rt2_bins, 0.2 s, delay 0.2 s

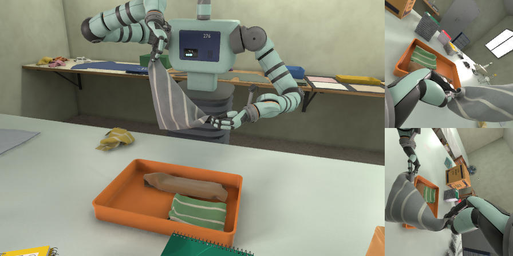R 465 -65 376, 26 -25 -93, 68 73 -1, 0, tips 9 40 101, 17 36 103, 7 46 105. L 453 144 184, -2 -99 -10, -93 -2 37, 0, tips 12 -38 102, 18 -42 105, 8 -46 105. Base. Camera 1253 263 470, -90 -22 -37, -25 97 3

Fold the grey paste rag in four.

0 125 119 117 145 142 113 255 128 128 128 128 128 128 128 128 128 123 134 145 140 113 119 255 128 128 128 128 128 128 128 128 128 128 128 128
